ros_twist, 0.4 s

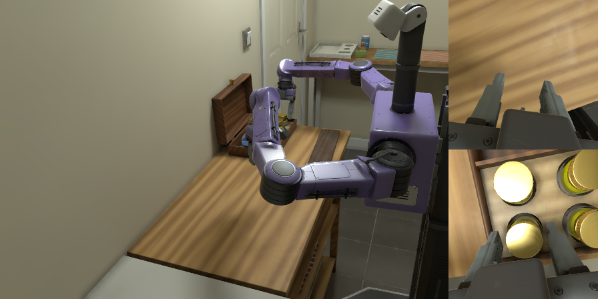R 528 -521 871, 2 33 -94, 100 -5 0, 60. L 464 72 972, 13 -10 -99, -61 -80 0, 49. Base. Camera 103 1284 1642, 33 -83 -45, -94 -34 -7

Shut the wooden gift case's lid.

right_twist: {linear: {x: 0.001, y: 0.003, z: 0.071}, angular: {x: 0.00, y: 0.00, z: -0.04}}
right_gripper: {position: 0.060}
left_twist: {linear: {x: 0.000, y: 0.000, z: 0.000}, angular: {x: 0.00, y: 0.00, z: 0.00}}
left_gripper: {position: 0.049}
cmd_vel: {linear: {x: 0.000, y: 0.000}, angular: {z: 0.000}}
